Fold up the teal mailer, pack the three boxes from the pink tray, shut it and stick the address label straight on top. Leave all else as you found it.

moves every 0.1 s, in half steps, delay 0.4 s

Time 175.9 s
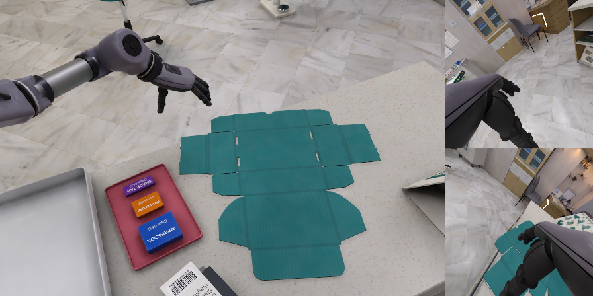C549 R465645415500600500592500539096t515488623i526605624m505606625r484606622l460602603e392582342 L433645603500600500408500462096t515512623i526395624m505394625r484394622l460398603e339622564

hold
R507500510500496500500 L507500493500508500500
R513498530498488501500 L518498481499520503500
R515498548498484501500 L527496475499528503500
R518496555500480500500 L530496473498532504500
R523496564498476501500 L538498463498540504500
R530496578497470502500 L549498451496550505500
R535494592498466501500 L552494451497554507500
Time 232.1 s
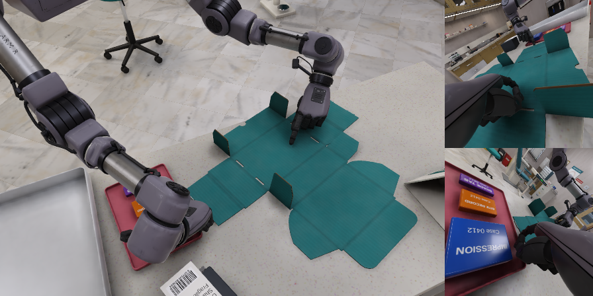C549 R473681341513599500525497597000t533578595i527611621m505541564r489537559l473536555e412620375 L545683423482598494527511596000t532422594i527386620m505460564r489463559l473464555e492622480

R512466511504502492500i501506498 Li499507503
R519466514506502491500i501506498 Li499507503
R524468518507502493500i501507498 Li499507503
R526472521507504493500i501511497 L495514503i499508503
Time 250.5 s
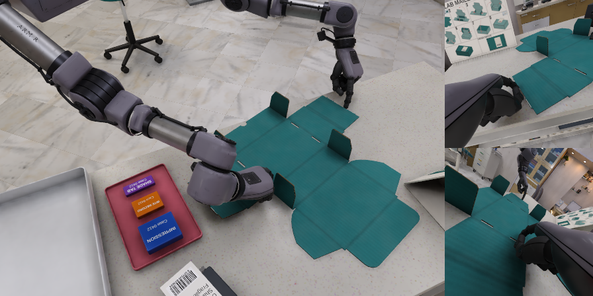C549 R509683366509599509582487556000t533578595i526609621m505541564r489537559l473536555e424619392 L577680458468594490446490583000t532422594i527388621m505460564r489463559l473464555e504613498

L486500493i500503501
L486496493i500503501
Ri499494502 L487492494i500502501
L488488493i500499500
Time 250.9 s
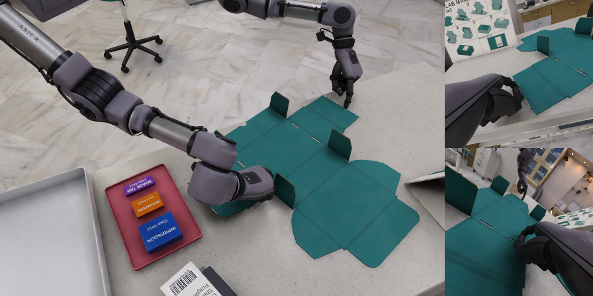C549 R509683366509599510582487556000t533578595i526608622m505541564r489537559l473536555e424619392 L576680458468594490444490582000t532422594i527388620m505460564r489463559l473464555e502615499

Ri500495502 L488488493
L487486492i500499500
Ri500496502 L487486492i500498500
L486486490i500498499
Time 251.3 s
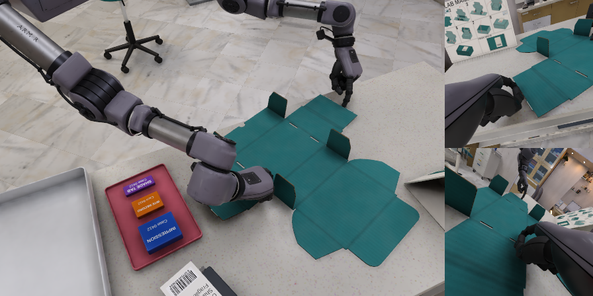C549 R509683366509599510582487556000t533578595i526608622m505541564r489537559l473536555e424619392 L575678458467594491445488582000t532422594i526393622m505460564r489463559l473464555e502616500

L483484489i500497499
Ri500496501 L482482488i500496498
L481482486498504504500
Ri500497501 L480484484i500496499
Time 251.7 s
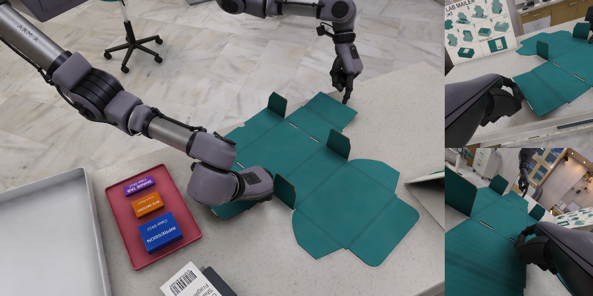C549 R509683366509599509582487556000t533578595i526608622m505541564r489537559l473536555e424619392 L575674457467594491445488582000t532422594i526393622m505460564r489463559l473464555e501617501

Ri500497501 L478486486i501495499
Ri500498501 L477488484498504504500
L476490482i501494498
Ri500498501 L480496484
